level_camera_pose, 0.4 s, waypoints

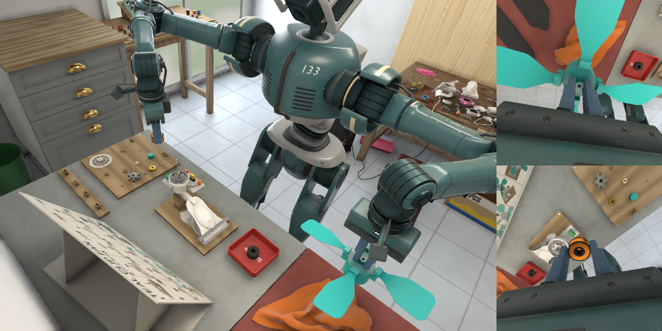R -219 568 744, 1 100 0, -30 0 95, 34. L 264 538 348, 0 100 1, -74 -1 67, 13. Base. Camera 1615, 5 67 74, 100 -7 0
R445642436501600500470500595034 L566635337500600501426499567013 B500500500

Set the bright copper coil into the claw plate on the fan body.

R460643423501600499450501586000 L566635337500600501426499567000
